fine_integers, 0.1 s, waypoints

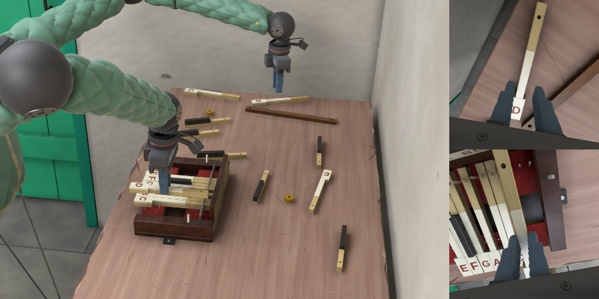R 581 -12 105, -1 0 -100, -1 -100 0, 12. L 809 651 62, 0 0 -100, 32 -95 0, 24. Base. Camera 892 -1284 1024, -11 84 -53, 99 13 1
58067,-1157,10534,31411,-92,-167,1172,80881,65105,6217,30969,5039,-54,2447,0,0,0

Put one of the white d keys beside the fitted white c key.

58128,-1200,9714,31407,-58,-159,710,81053,65330,5817,30987,5033,-11,2446,47,21,-4
